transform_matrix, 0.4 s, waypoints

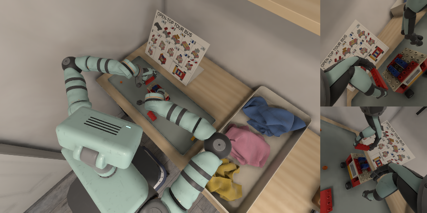R 451 129 158, 0 -1 -100, 88 47 0, 38, tips 13 14 105, 20 65 105, 5 65 105. L 496 269 152, 0 0 -100, -100 8 0, 58, tips 13 -3 105, 20 -74 105, 6 -74 105. Base. Camera 227 -146 897, 24 31 -92, 72 -69 -4
right matrix: -0.473 0.881 0.002 0.451 0.881 0.473 -0.009 0.129 -0.009 -0.003 -1.000 0.158; gripper: 0.038; thumb: 0.013 0.014 0.105; index: 0.020 0.065 0.105; middle: 0.005 0.065 0.105
left matrix: -0.077 -0.997 0.004 0.496 -0.997 0.077 0.003 0.269 -0.004 -0.003 -1.000 0.152; gripper: 0.058; thumb: 0.013 -0.003 0.105; index: 0.020 -0.074 0.105; middle: 0.006 -0.074 0.105
base: 0.000 0.000 0.000

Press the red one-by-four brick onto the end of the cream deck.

right matrix: -0.474 0.880 0.003 0.453 0.880 0.474 0.002 0.144 0.000 0.003 -1.000 0.122; thumb: 0.013 0.013 0.105; middle: 0.005 0.065 0.106
left matrix: -0.034 -0.999 0.011 0.497 -0.999 0.034 0.000 0.260 0.000 -0.011 -1.000 0.148; gripper: 0.044; thumb: 0.014 -0.022 0.104; index: 0.019 -0.064 0.105; middle: 0.006 -0.065 0.104
